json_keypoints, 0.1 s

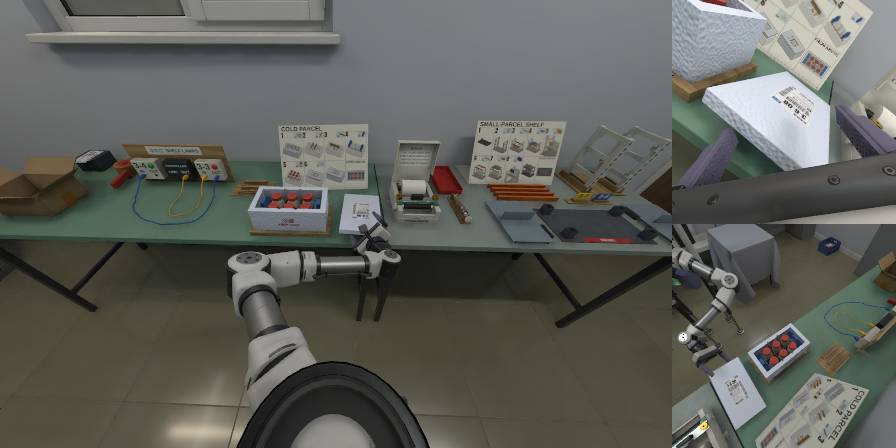R 832 -119 83, 95 17 -27, 31 -67 67, 110. Base. Camera 252 -2 661, 72 -2 -70, -3 -100 0
{"arm": {"points": [718.1, -139.3, 114.9, 811.9, -75.5, 39.0, 852.0, -162.8, 126.6]}, "base": [0.0, 0.0, 0.000]}

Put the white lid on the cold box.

{"arm": {"points": [720.9, -139.3, 119.9, 813.1, -77.3, 40.6, 855.5, -149.2, 140.2]}, "base": [0.1, 0.0, 0.000]}
